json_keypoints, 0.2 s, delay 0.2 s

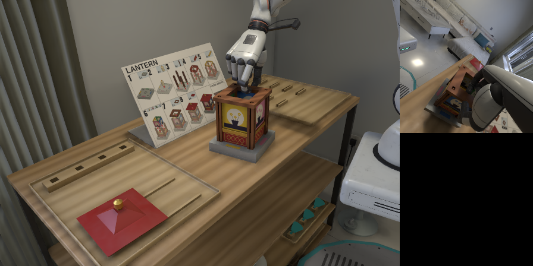R 536 -15 179, 2 4 -100, -2 100 4, 12, tips 24 42 154, 25 88 156, 9 64 89, -14 61 79, -31 60 72. Base. Camera 102 884 585, 51 -71 -49, -83 -56 -6
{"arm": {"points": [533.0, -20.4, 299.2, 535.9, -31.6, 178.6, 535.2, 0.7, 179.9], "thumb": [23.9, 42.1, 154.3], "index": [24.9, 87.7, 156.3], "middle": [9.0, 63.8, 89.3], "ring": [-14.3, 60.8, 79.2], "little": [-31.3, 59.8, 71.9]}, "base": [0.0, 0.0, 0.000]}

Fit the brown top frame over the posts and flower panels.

{"arm": {"points": [533.0, -20.6, 299.1, 535.9, -35.5, 178.4, 535.1, 4.5, 180.1], "thumb": [23.6, 34.7, 154.5], "index": [24.3, 95.3, 156.6], "middle": [9.1, 63.3, 91.8], "ring": [-14.4, 60.0, 80.4], "little": [-30.4, 59.2, 72.8]}, "base": [0.0, 0.1, 0.000]}
